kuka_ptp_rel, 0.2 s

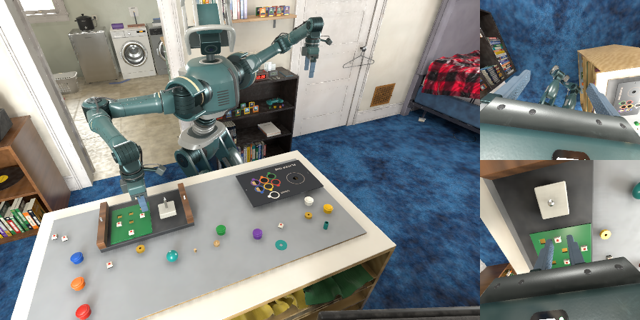R joints 85 129 -90 112 -88 85 -72, 152 -590 952, 1 0 -100, 81 -58 1, 27. L joints 129 69 -96 105 113 -114 71, 370 347 1172, 0 0 -100, 50 -86 0, 110. Torso joints 393. Base. Camera 761 -941 1573, -43 69 -58, 85 52 -2

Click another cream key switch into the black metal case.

R: PTP_REL {A1 -0.25, A2 -5.88, A3 6.41, A4 0.80, A5 1.96, A6 5.50, A7 3.19}
